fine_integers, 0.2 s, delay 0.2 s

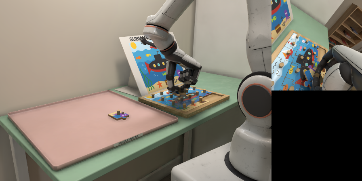R 506 -150 64, 0 0 -100, -8 -100 0, 0, tips 25 51 154, 26 80 157, 9 64 89, -14 61 80, -31 59 72. Base. Camera -204 538 374, 80 -53 -30, -55 -83 -1
50554,-14984,6399,31361,-1297,-24,17,2457,5057,15400,2650,7979,15655,909,6428,8859,-1399,6134,7955,-3110,5935,7241,0,0,0

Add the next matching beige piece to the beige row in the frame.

47817,-25024,5833,29772,-8907,-85,0,2544,5568,15215,2726,7461,15416,914,6348,8923,-1423,6098,7963,-2992,5845,7295,-3,-6,-1
